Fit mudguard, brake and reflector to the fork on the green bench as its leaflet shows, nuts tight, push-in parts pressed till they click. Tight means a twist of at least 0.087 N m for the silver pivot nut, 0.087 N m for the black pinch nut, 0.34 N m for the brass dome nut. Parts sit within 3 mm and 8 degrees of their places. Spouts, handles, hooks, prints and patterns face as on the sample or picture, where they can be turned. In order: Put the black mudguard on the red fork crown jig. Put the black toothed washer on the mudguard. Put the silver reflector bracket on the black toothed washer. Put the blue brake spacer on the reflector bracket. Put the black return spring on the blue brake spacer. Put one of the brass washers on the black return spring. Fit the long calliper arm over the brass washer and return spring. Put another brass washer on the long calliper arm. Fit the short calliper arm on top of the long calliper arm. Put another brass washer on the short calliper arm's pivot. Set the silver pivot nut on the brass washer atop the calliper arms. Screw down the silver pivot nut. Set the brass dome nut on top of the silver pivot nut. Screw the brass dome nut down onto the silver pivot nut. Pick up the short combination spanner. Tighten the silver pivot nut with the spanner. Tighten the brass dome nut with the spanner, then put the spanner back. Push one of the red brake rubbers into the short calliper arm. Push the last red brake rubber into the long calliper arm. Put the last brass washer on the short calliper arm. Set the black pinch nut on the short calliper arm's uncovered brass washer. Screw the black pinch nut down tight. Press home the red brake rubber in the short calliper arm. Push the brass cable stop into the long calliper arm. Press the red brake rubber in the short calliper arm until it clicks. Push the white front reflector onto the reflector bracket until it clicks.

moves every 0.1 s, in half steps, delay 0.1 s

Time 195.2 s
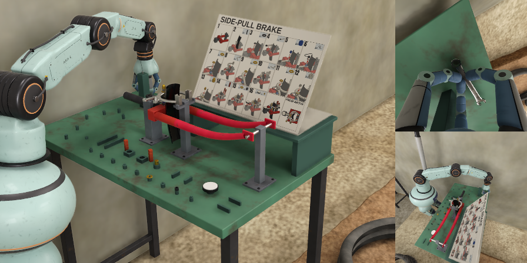C525 R445700755500600500598500482006t500492633i515509633m493504633e413616678

R536440490501478498500
R544426484503472499500
R546424474500468500500
R543426463501466498500
R537432452501464498500
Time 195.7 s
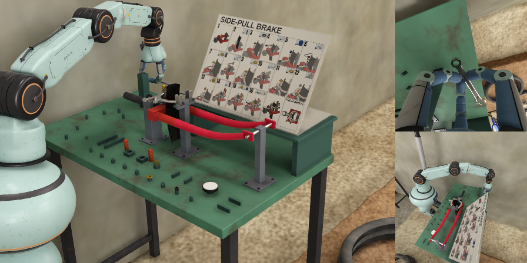C525 R454684752501600501600499504006t500492633i515509633m493504633e417609674

R529434444501464498500
R516438431501466498500
R501442420500468500500
R492446412500470500500
R489448407500470500500
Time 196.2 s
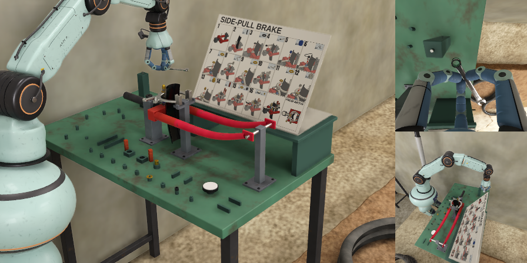C525 R461667735502600503593497535006t500492633i515509633m493504633e417583661

R488452404501470498500
R485458405500470500500
R482464404498472499500
R479472401498474499500
R475482397498480499500
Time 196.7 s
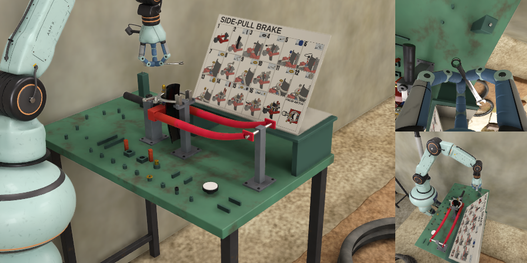C525 R457656712502600505581496558006t500492633i515509633m493504633e410560641

R473490399500484500500
R472496401500484500500
R471498398497484501500
R470498400497486501500
R470498400498486499500
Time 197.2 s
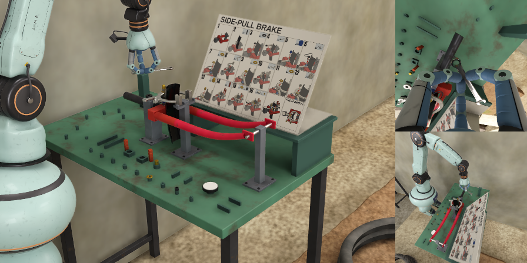C525 R450653682502600506568494573006t500492633i515509633m493504633e399547622

R471498398498484499500
R471498398500484500500
R473500403500486500500
R478502409497488501500
R492506427497488501500
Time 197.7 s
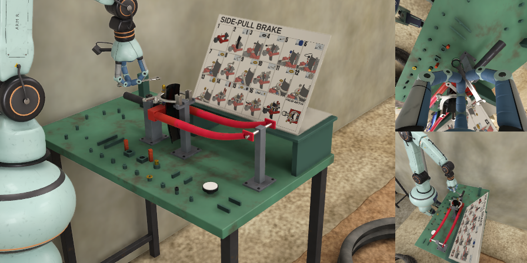C525 R442652655501600507557493582006t500492633i515509633m493504633e385540606

R508512450498492499500
R520518469498494499500
R526520482498494499500
R518512492
R507504498500500500500
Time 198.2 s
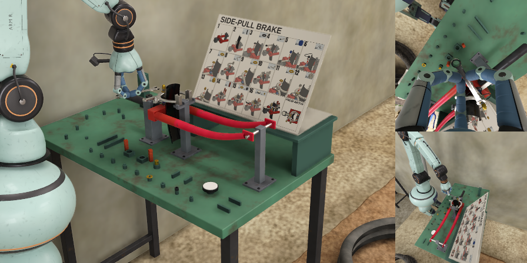C525 R444656642501600507550494586006t500492633i515509633m493504633e384540605

hold
hold
hold
R504502501
R505506504500498500500
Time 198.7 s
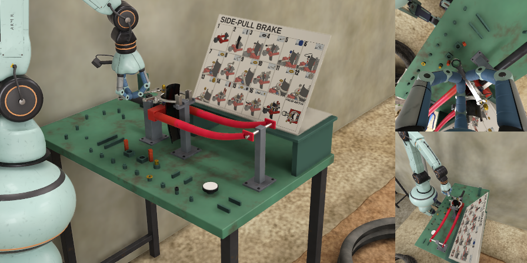C525 R445657642501600507550494586006t500492633i515509633m493504633e384540606

R506506506
R508502507
R508500507
R508502507
R508500507
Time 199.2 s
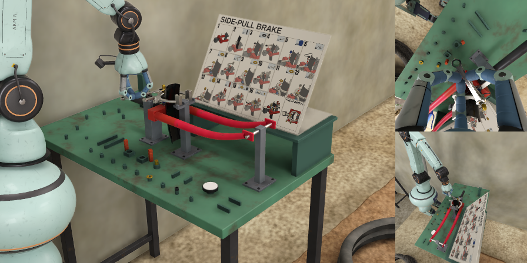C525 R447658643501600507550494587006t500492633i515509633m493504633e387540607

R506500506
R503500503
hold
hold
R493500508500512500500
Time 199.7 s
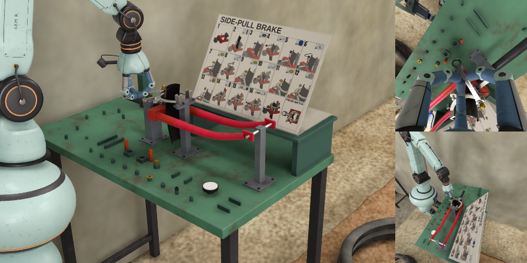C525 R448658644501600507550494587006t500492633i515509633m493504633e388541608

R488500517500526500500
R487500523501532498500
R489500526500536500500
R487500529500538500500
R490500533500538500500
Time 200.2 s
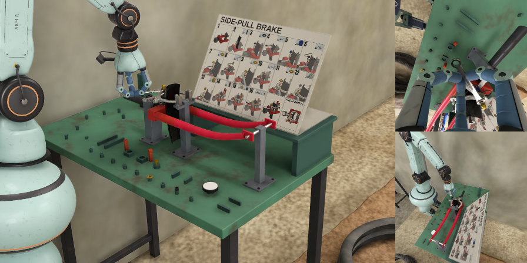C525 R445658649503600506570494571006t500492633i515509633m493504633e388541608

R492500533500538500500
R495500532502538501500
R497500533503538499500
R498500533501538498500
R500500534500538500500
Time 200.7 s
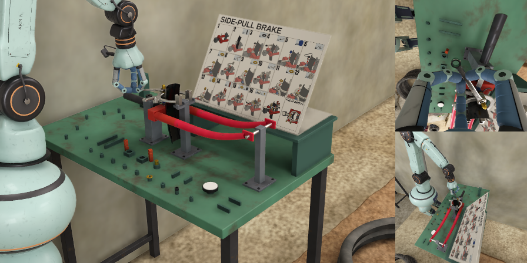C525 R444658657505600505590493542006t500492633i515509633m493504633e389541610

R505500534500540500500
R507500534500538500500
R509500533503538499500
R512500532503538499500
R514500533500538500500
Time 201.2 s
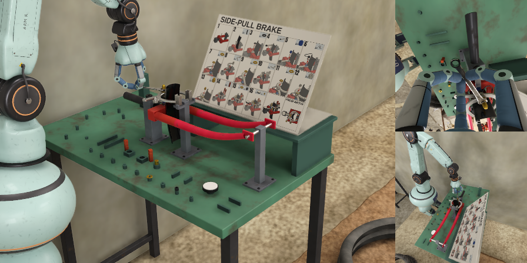C525 R445658665506600503599494508006t500492633i515509633m493503633e393543614

R514500526500530500500
R512500519501522498500
R508498513503512499500
hold
hold
